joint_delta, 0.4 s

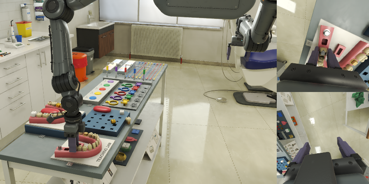R joints 32 -2 -3 69 2 -101 2, 605 -213 305, 0 0 -100, 0 -100 0, 94. L joints -21 65 -92 84 24 -19 5, -129 457 47, -1 2 -100, 98 20 0, 30. Torso joints 786. Base. Camera -1032 -28 690, 91 22 -37, 24 -97 3

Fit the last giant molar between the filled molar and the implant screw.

L501563497607517456448507
